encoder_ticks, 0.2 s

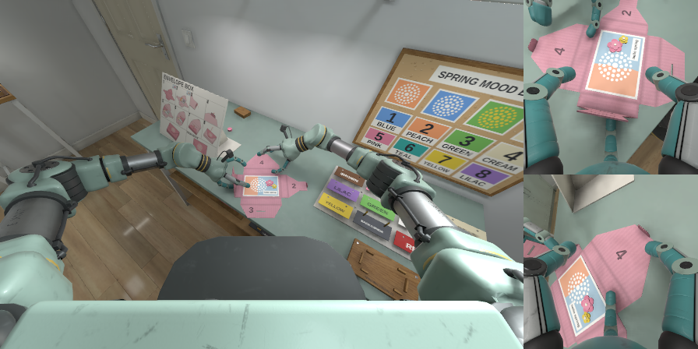R joints 63 22 -75 55 -81 61 -109, 634 -31 50, 13 77 -63, 25 -64 -73, 104, tips 0 -60 147, 52 30 147, -52 30 146. L joints 69 44 -94 94 -84 41 -118, 519 88 55, 13 -71 -70, -79 -50 36, 105, tips 0 60 147, 52 -30 146, -53 -30 146. Torso joints 392. Base. Head 0 52. Camera 101 1 620, 61 0 -79, 0 -100 0
2764,2303,1200,2669,1128,2742,813,104,0,-60,147,52,30,147,-52,30,146,2834,2545,978,3116,1096,2510,704,105,0,60,147,52,-30,146,-53,-30,146,392,0,0,2048,2048,2639

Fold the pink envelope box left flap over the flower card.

2761,2301,1201,2665,1128,2740,809,108,0,-60,147,52,30,147,-54,36,146,2832,2533,974,3114,1085,2501,720,106,0,60,147,53,-31,146,-53,-30,146,392,0,0,2048,2046,2639
